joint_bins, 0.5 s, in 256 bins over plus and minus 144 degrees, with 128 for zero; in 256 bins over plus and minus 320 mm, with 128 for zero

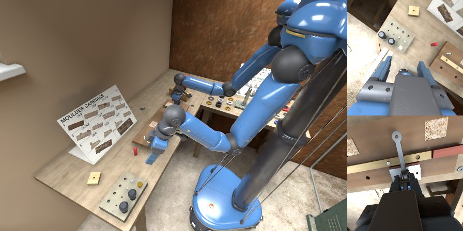R joints -14 21 80 0 -100 13, 548 -99 119, 0 0 -100, 2 -100 0, 26. L joints 33 8 122 3 -108 -8, 451 441 263, 34 15 -93, 40 -92 0, 72. Torso joints 785. Base. Camera 233 811 814, 27 -73 -63, -91 -40 8

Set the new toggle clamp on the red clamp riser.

128 128 128 128 128 128 103 128 128 128 128 128 128 194 128 128 128 128
